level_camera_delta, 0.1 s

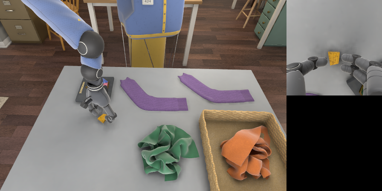R -186 704 539, 0 100 -1, -78 0 63, 36, tips 0 -30 159, 15 28 160, -15 29 160. Camera 726, 0 73 69, 100 0 0

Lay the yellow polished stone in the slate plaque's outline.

R500510500500500500500t500500500i500500500m500500500
